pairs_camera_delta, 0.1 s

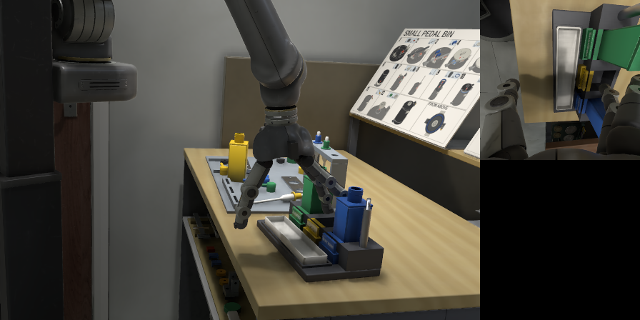R 88 98 997, 7 96 28, 96 -13 24, 152, tips 0 -91 176, 30 125 157, 0 89 179, -30 124 158. Base. Camera 1234, 6 -97 -24

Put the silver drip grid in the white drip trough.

position x=+1 y=-21 z=-4 grip=-18 thumb thumb_x=+0 thumb_y=+10 thumb_z=-1 middle middle_x=+0 middle_y=-11 middle_z=-1 ring ring_x=+0 ring_y=+1 ring_z=+0 | base forward=+0 left=+0 turn_left=+0.0
